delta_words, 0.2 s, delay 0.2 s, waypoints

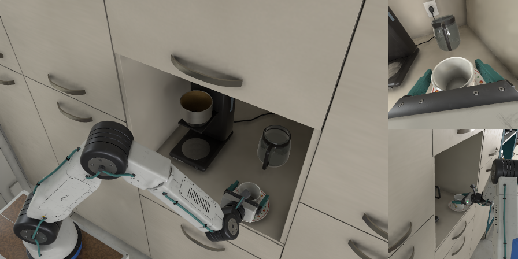R 187 1102 782, 49 32 81, 85 0 -52, 101. Camera 1172, 0 71 70, 100 1 0

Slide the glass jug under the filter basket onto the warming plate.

R right 40 up 80 away 60 tipright 1 close 40
